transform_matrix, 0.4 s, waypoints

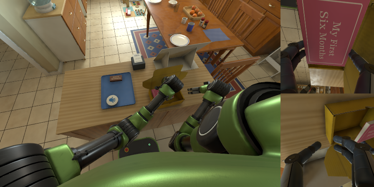R 401 -461 969, 45 30 -84, -11 95 28, 27, tips 0 -22 145, 12 22 146, -12 22 146. L 439 -280 948, 0 -13 -99, 100 4 0, 94, tips 0 56 146, 12 -55 147, -12 -55 147. Base. Head -12 61. Camera 97 -16 1640, 47 -10 -88, -20 -98 0
right matrix: -0.885 -0.114 0.451 0.401 0.031 0.953 0.303 -0.461 -0.464 0.282 -0.840 0.969; gripper: 0.027; thumb: 0.000 -0.022 0.145; index: 0.012 0.022 0.146; middle: -0.012 0.022 0.146
left matrix: -0.037 0.999 0.001 0.439 0.990 0.037 -0.134 -0.280 -0.134 -0.004 -0.991 0.948; gripper: 0.094; thumb: 0.000 0.056 0.146; index: 0.012 -0.055 0.147; middle: -0.012 -0.055 0.147
base: 0.000 0.000 0.000
head: -0.206 1.069

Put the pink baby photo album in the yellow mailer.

right matrix: -0.886 -0.111 0.449 0.401 0.030 0.955 0.296 -0.461 -0.462 0.276 -0.843 0.969; middle: -0.012 0.023 0.147
left matrix: -0.018 1.000 -0.001 0.449 0.989 0.018 -0.145 -0.324 -0.145 -0.003 -0.989 0.945; gripper: 0.080; thumb: 0.000 0.037 0.146; index: 0.012 -0.041 0.148; middle: -0.012 -0.033 0.147
head: -0.209 1.069
